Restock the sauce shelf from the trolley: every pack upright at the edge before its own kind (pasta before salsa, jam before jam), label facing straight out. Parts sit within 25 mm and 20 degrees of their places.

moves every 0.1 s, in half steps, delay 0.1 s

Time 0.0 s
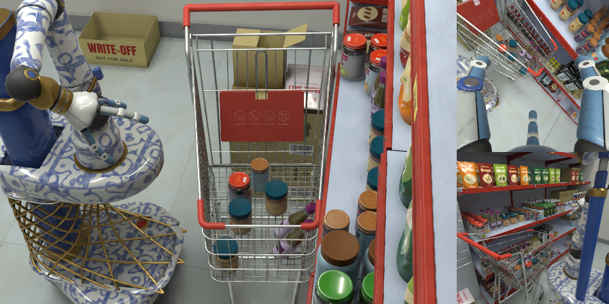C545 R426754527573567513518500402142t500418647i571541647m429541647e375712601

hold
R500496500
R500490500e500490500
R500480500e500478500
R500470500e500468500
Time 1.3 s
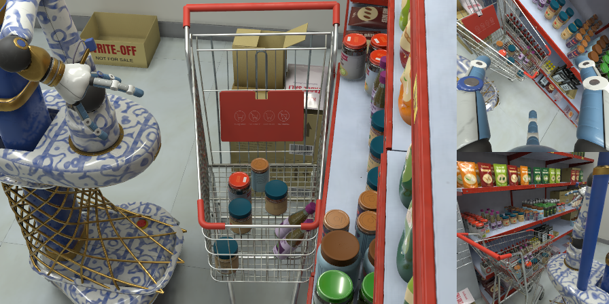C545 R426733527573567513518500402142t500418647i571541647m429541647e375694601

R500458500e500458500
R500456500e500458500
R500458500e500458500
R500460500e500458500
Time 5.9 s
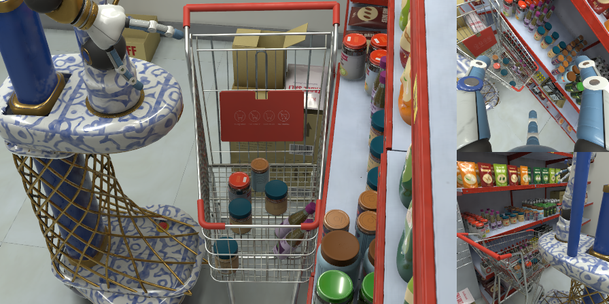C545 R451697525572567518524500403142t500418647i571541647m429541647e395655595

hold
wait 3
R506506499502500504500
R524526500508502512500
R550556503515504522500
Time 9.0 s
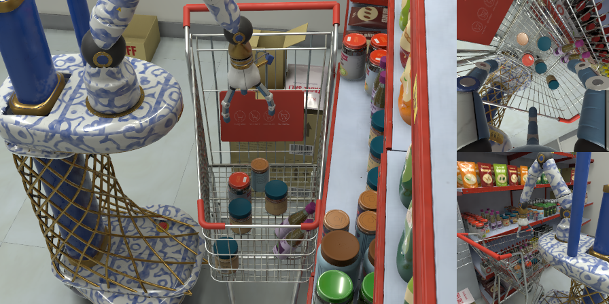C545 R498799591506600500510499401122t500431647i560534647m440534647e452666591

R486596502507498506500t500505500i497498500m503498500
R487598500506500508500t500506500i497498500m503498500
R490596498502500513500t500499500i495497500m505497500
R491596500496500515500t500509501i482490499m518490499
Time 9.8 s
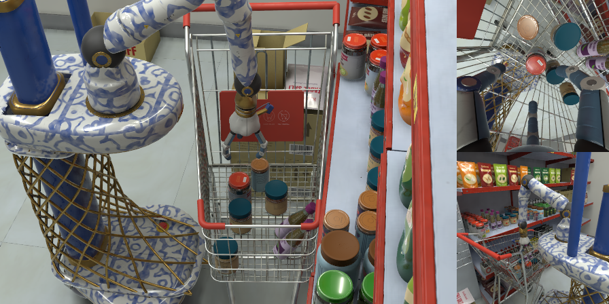C545 R493841592489599501510502401094t500442647i546527647m454526647e483698591

R496562500495500509500e525564519
R495550498
R497532499
hold
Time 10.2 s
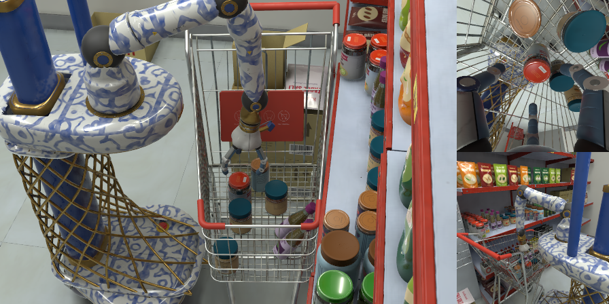C545 R491855592481598497510499401100t500441647i550529647m450529647e489713595

R500500500500498500500
hold
Rt500503500
R496510497t500507500i496498500m504498500
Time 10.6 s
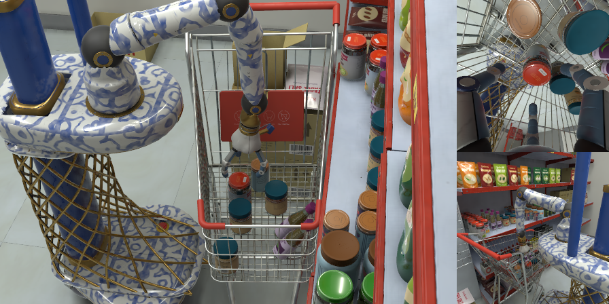C545 R491857591481598496511499401101t500441647i550529647m450529647e490714595

R495526494
R494540492t500503500i496498500m504498500
R493548490t500501500i496497500m504497500
R492550493i496497500m504497500
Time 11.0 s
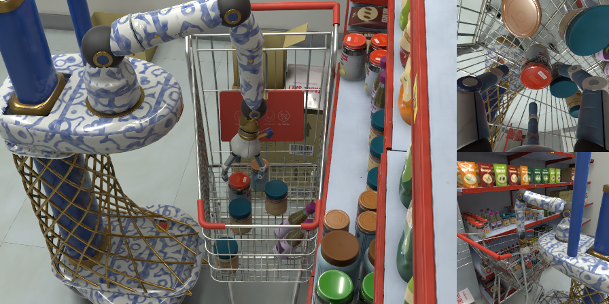C545 R490863590481598496511499401091t500448647i547527647m453527647e492722594

R496550495t500501500i496497500m504497500
R499544498t500504500i496497500m504498500
R500534500t500505500i496498500m504498500
R500518500t500505500i496498500m504498500
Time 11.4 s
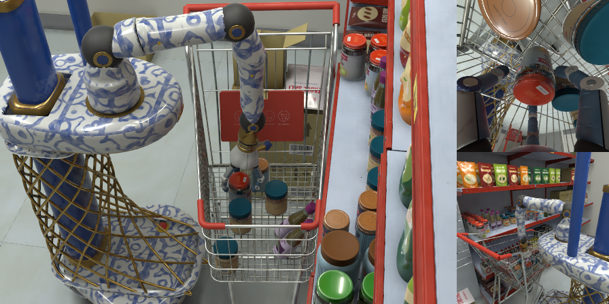C545 R489873589481598496511499401084t500449647i543524647m457525647e493729594

R500506500t500505500i496498500m504497500
Rt500505500i496497500m504497500
Rt500505500i496497500m504497500
Rt500505500i495497500m505497500
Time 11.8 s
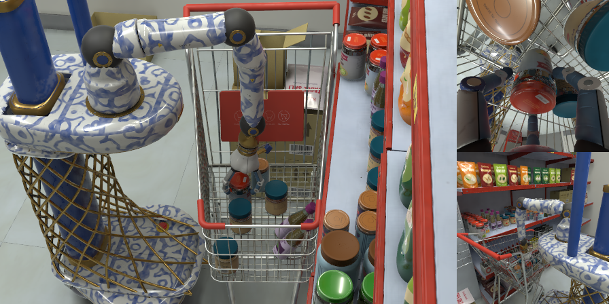C545 R489875589481598496511499401072t500456647i538522647m462522647e493732594

Rt500505500i500500499m501500500
Rt500505500i500501500
Rt500502500
Rt500510497i484491496m516491496
Rt500520493i472483490m529483489
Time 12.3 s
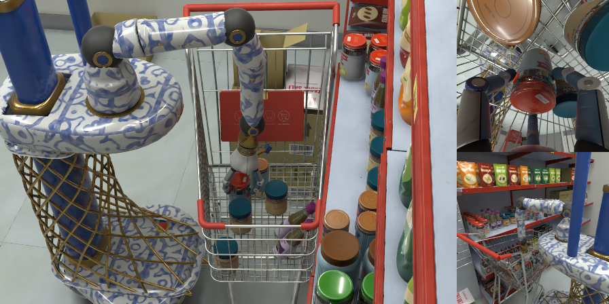C545 R489875589481598496511499401067t500461647i537522647m463521647e493732594

R501490502t500528490i464479484m537479483
R502474504t500527490
R503452505500496500500i465481485m534480484
R503430507500490500500i464482485
R506412508500480500500
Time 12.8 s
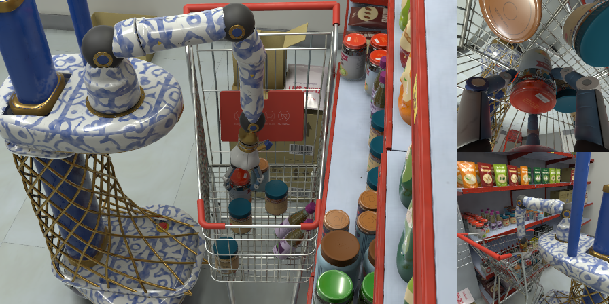C545 R489870590481598496512499401064t500462646i537520646m466520646e492727595

R509406509500470500500
R508414507500464500500
R506426508501462502500
R507434506501462502500
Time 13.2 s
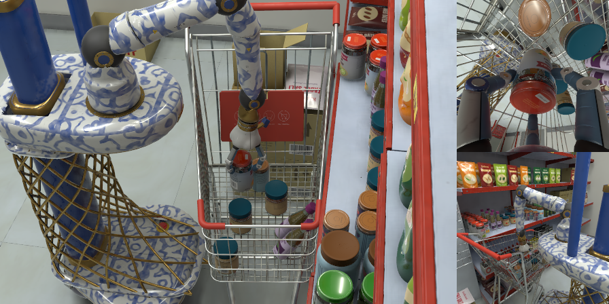C545 R491852592483598493532499405064t500462646i536520646m465520646e488709598

R507438506500462500500
R509442505500462500500
R510442506500464500500
R509442505500464500500e472456498
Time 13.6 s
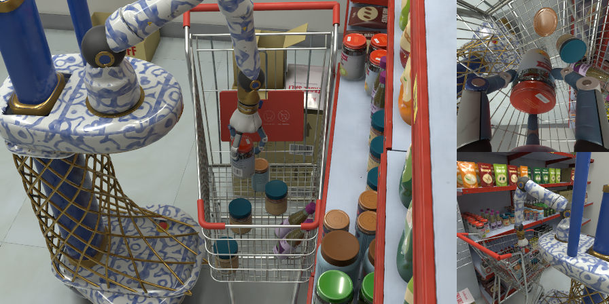C545 R493839593486598489558499419064t500462646i536520646m465520646e482697600

R511442504500462500500e471456494
R511442504500462500500i464482485m534479484e469458495
R513442505500462500500e470460492
R514442502500464500500e470462488
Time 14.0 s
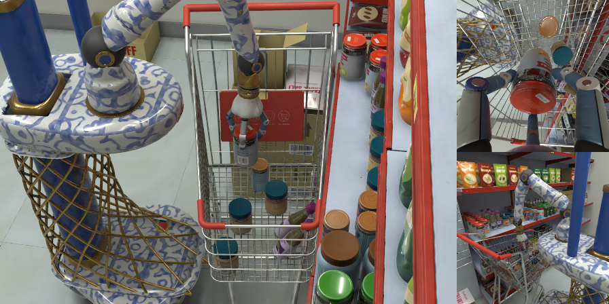C545 R496825594490598486581500441064t500462646i536521646m465520646e473685599

R514442502500464500500e469464486
R516444501500462500500e468466484
R518444500500462500500e469468481
R520444500500464500500e468470480
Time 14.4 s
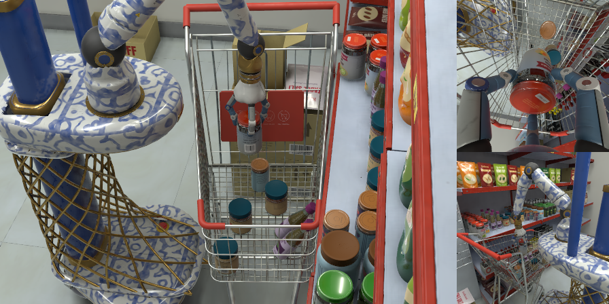C545 R499813594495599484594500467064t500462646i536521646m465520646e467677596

R522444500499464498500e471474481
R526446499499462498500
R528448498500462500500
R529452495500464500500
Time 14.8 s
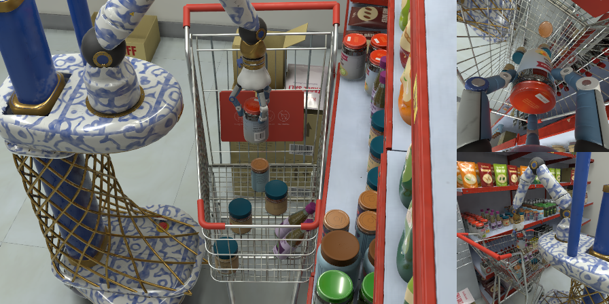C545 R504803594500599483600499491064t500462646i536521646m465520646e462672592

R533454495500464500500
R535458494500466500500
R532464494500470500500
R529472495500474500500
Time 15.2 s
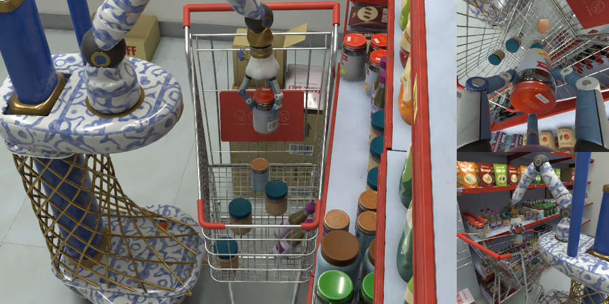C545 R512793593504599484598499521064t500462646i536521646m465520646e458669587

R522478496500480500500
R514486498500488500500
R506492499
R501494502499498498500
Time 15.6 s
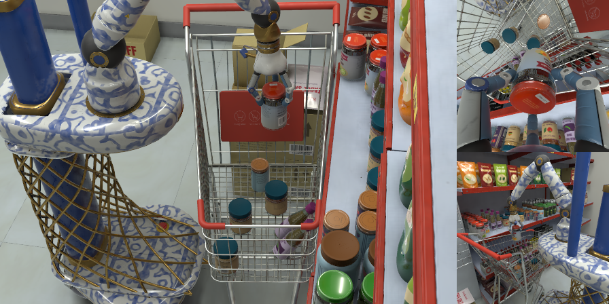C545 R516790592506599485594500533064t500462646i536521646m465520646e458669585

R498496501
hold
hold
R511490504
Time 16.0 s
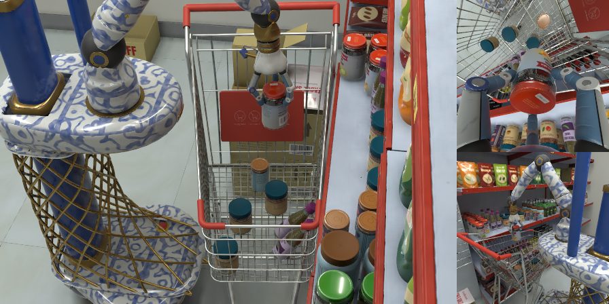C545 R517790592507599484594499534064t500462646i536521646m465520646e458669586

R527482510500496500500
R538476511502490499500
R545470510502482499500
R545466507500474500500
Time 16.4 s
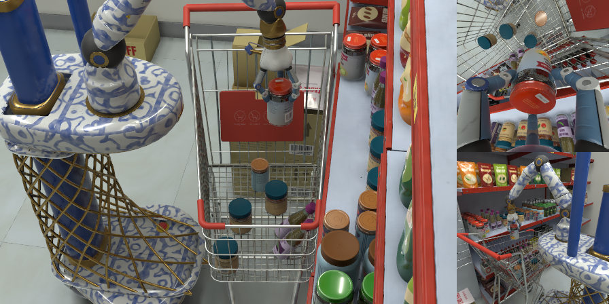C545 R522787594507599485593499537064t500462646i536521646m465519646e459670585

R545464507500468500500
R545464505502464499500
R545464507502462499500
R545466507501464497500
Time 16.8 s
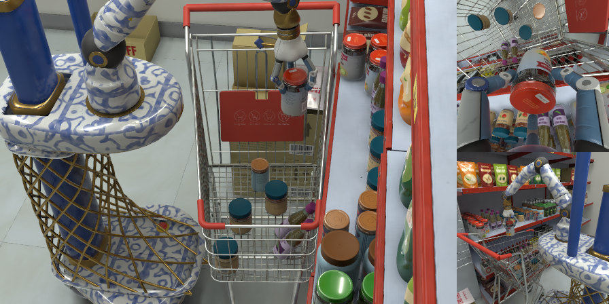C545 R532781595510599488582499558064t500462646i536521646m465519646e461672583

R546468509501464497500
R547472511500464500500
R549476514500464500500
R549480519501464497500
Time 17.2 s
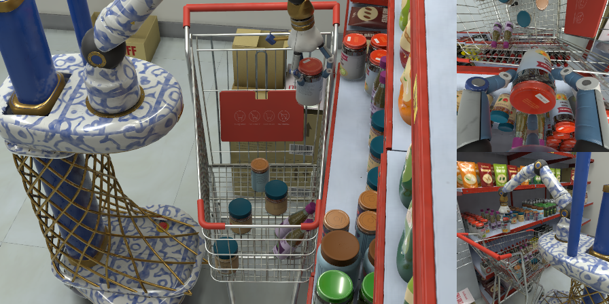C545 R542774598513599492563498578064t500462646i536521646m465519646e465675580

R549484523501462497500i464483485m534479484
R548490526501462497500
R547496529499464498500
R544498532499464498500
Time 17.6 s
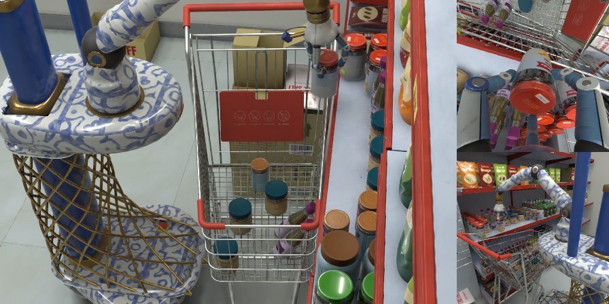C545 R553772602515599497538497592064t500462646i535521646m464519646e471682579

R543504535502464499500
R540508534502464499500
R539510530499466498500
R536512529499470498500
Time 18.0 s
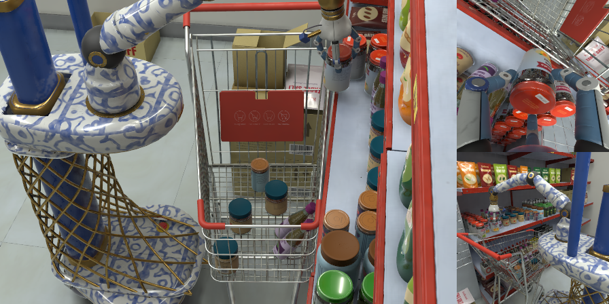C545 R563774610515599501512497599064t500462646i535521646m464519646e479691581

R533518528501474497500
R529522524501480497500
R519524517499488498500
R510522513499494498500
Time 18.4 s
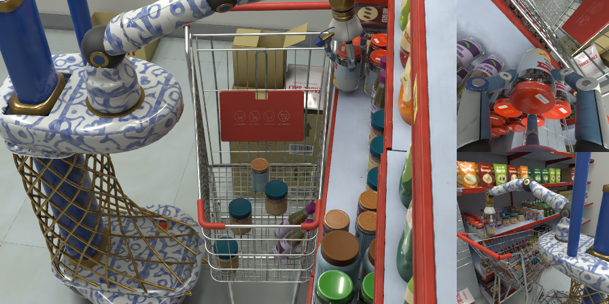C545 R570779616515599504492497600064t500462646i535521646m464519646e485702585

R505518506i466481485m535481484
R503508501
R500500500502500499500
hold
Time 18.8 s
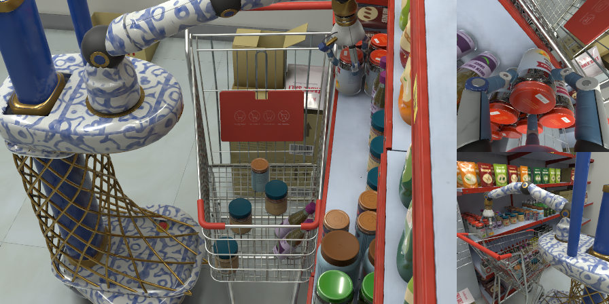C545 R572783617516599504489498599064t500462646i535521646m465519647e487705587

hold
R500498500t500519494i474487491m526485490
Rt500506499i492496499m508495499
R498496501t500499500i501500500m499500500
Rt500499500i501501500m499501500
Rt500499500i501501500m499501500
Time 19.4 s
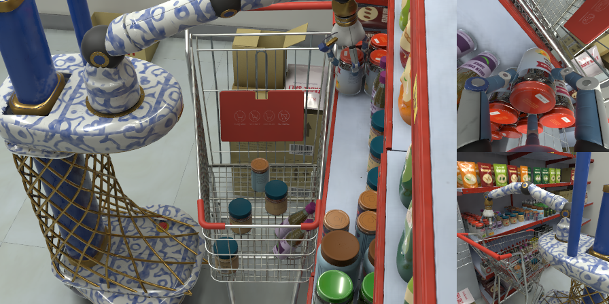C545 R572783617516599505489497599066t500461646i537521647m463520647e487705587

Rt500499500i501501500m499501500
R500498500t500493500i505503500m496503500
R500494500t500489500i507504500m493505500
R498484501t500491500i505503500m495504500
R498470501t500496500i502501500
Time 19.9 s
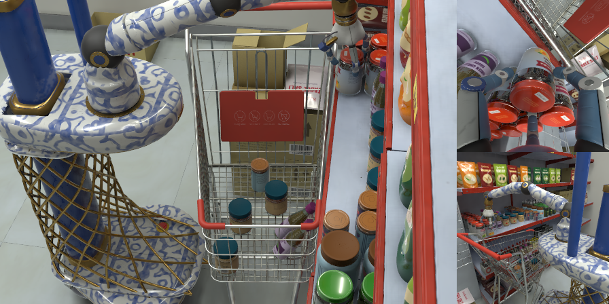C545 R572782617516599505489497599078t500454647i541524647m459523647e487705587

R500456500
R500446500t500501500
R496448500
R492456497
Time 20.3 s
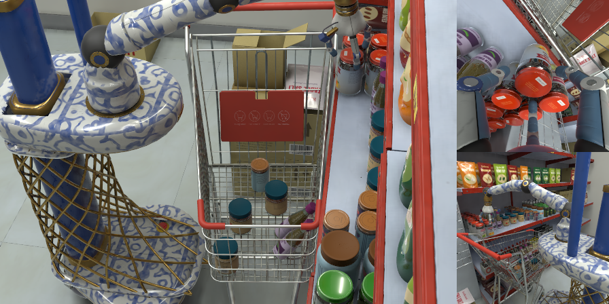C545 R572774618516599505489497599085t500450647i543525647m457525647e485702588

R478464491
R462470485e471454463
R438484476504500498500e454434444
R419504470505500497500
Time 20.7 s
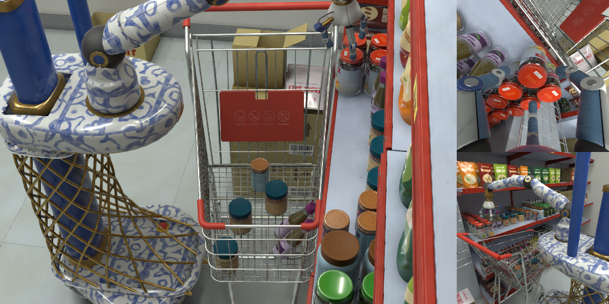C545 R566765615517598505489497599084t500450647i543525647m456525647e478691580

R409524466508500498500
R408538464512502497500
R412552460513504494500
R414560459514504493500
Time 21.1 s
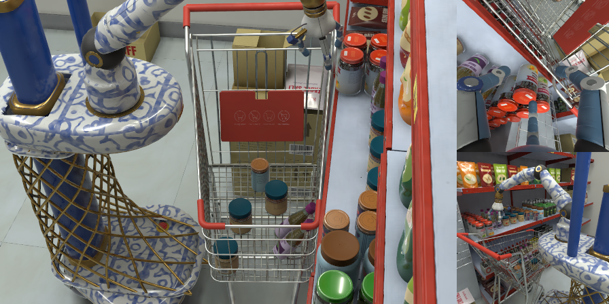C545 R550769609520597511489491599084t500450647i543525647m456525647e467679572

R419566461514504491500
R424570461511504490500
R428572461507504492500
R431574462506504495500
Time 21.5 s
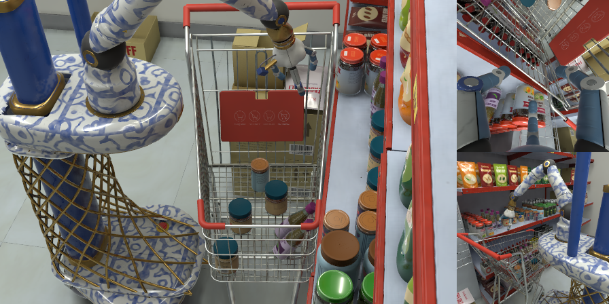C545 R532783601528594518492483598084t500450647i543525647m456525647e456673564

R436578464504506494500
R442584466500506496500
R450590473496506497500
R460594477495508498500
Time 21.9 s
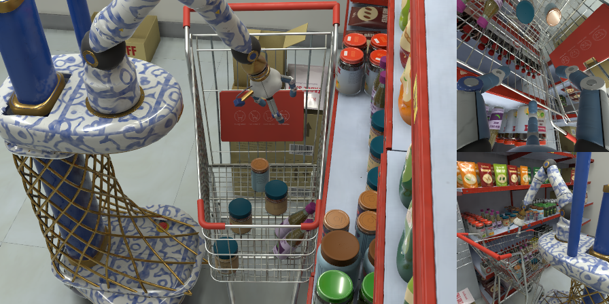C545 R517803592534592519495481598084t500450647i543525647m456525647e461674568

R471596481490508498500
R481600483488508499500
R489602485487508500500
R494604487486508498500
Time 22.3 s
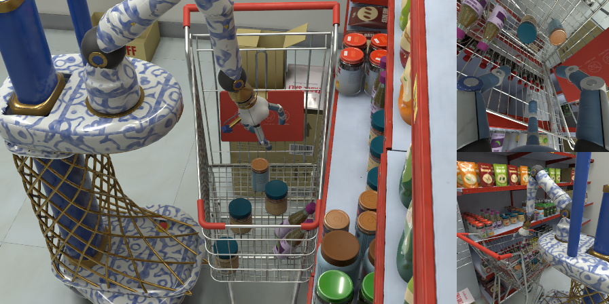C545 R511825588536593512501487599084t500450647i543525647m456525647e477688584

R500604491487508500500
R506604495487506502500e550602549
R510596498492506502500
R511584499494504501500
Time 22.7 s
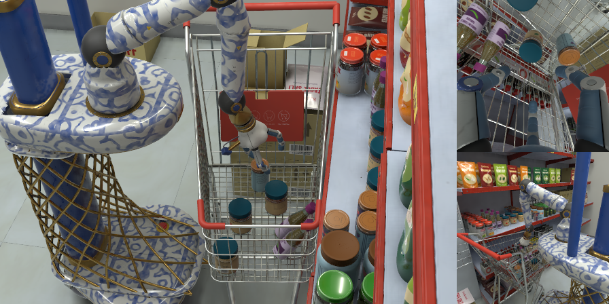C545 R511845585536593504505494600084t500450647i543525647m456525647e486705592

R510566502
R507550501
R504528500
hold
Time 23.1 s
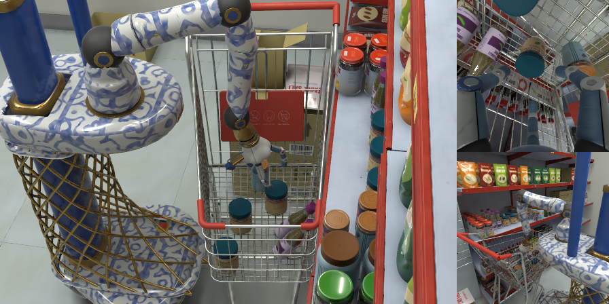C545 R513860585535594501506497600084t500450647i543525647m456525647e491720596

R501500502
hold
hold
hold
R506514495
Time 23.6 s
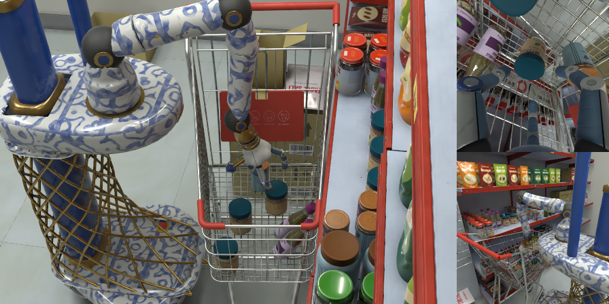C545 R513861585535594500506497600084t500450647i543525647m456525647e491721596

R514530491
R517542490
R517548490
R514550491
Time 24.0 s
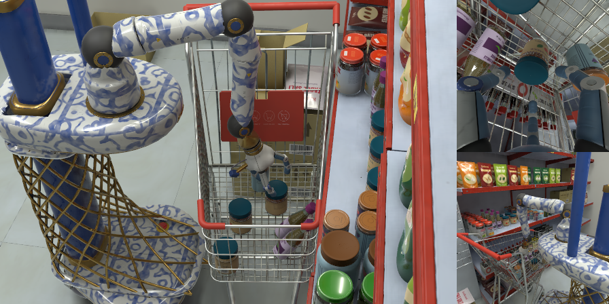C545 R515867584535594500506497600084t500450647i543525647m456525647e492727595

R509546496
R504538498
R500528500
R500516500
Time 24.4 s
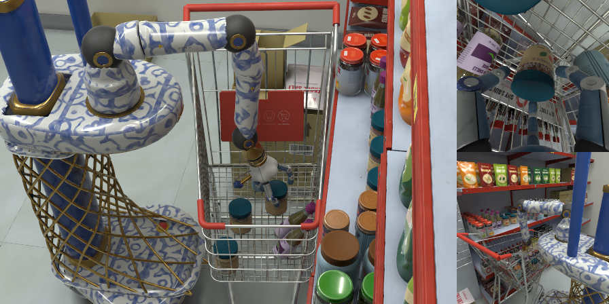C545 R517877583535594501506497600084t500450647i543525647m456525647e493737593

R500504500
hold
hold
Rt500503500i498499500m502499500
Rt500508500i493496500m507496500
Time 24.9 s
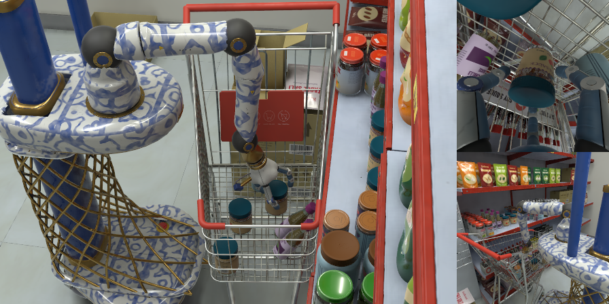C545 R517879583535594500506497600084t500450647i543525647m457525647e493739593

Rt500512500i490494500m510494500
Rt500512500i490494500m510494500
Rt500512500i501500500m511494500
Rt500504499i493496498m507496498
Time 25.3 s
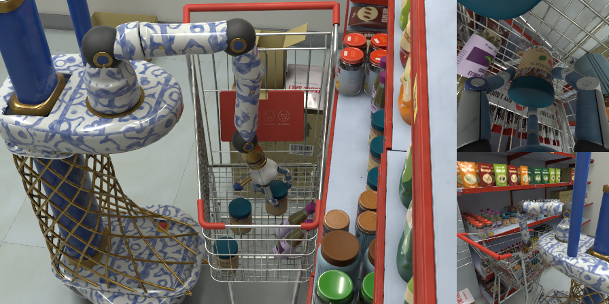C545 R517879583535594500506497600068t500460647i538522647m463521647e493739593

Rt500515495i478488493m520488493
Rt500524491i465480486m532480485
R500498500t500527490i463479484m535479483
R502486499m534481484
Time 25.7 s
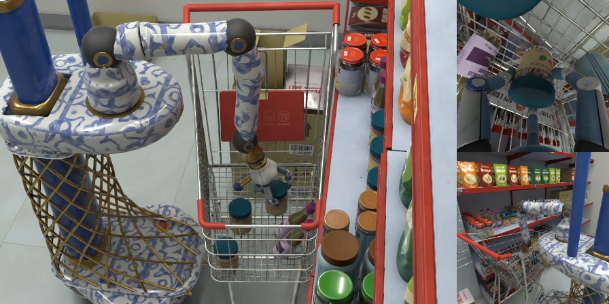C545 R517879583535594500506497600064t500462646i537521646m465520647e493739593

R504470500
R508450498i465479484m530484487
R511428499
R513412500498500501500
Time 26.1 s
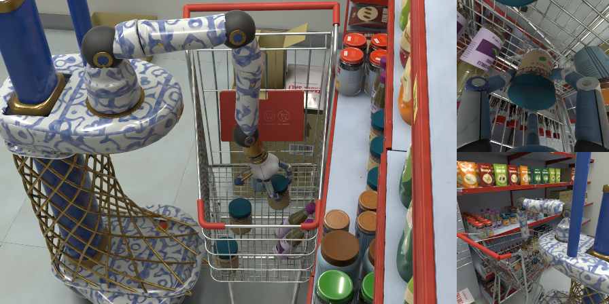C545 R518871582535594500506497600062t500462646i536521646m468518646e493733593

R515404499
R515398499498500501500
R516396497
R516396497497500504500
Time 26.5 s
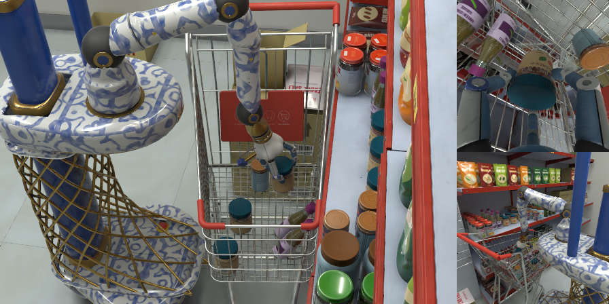C545 R522848582535594499506499600062t500462646i536521646m468518646e488708593

R518398496
R518398496498500505500i465478484m531485487
R518396496
R520396495499500503500
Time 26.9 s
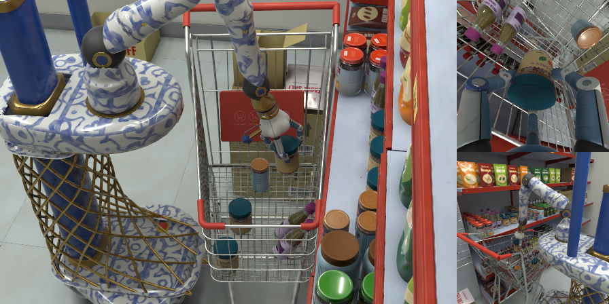C545 R525828582532595498507500600062t500462646i536521646m468519646e480693590

R519396493500500504500
R521398492500500504500
R522398490
R524398489501500502500e450456473
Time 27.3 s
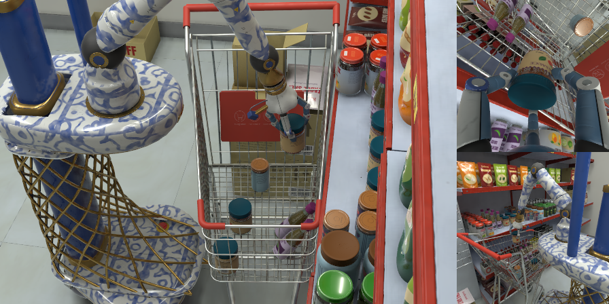C545 R530806580530595497507501600062t500462646i537521646m468519646e468679582

R524402484e454464478
R529412477
R538422469503500501500
R551434463
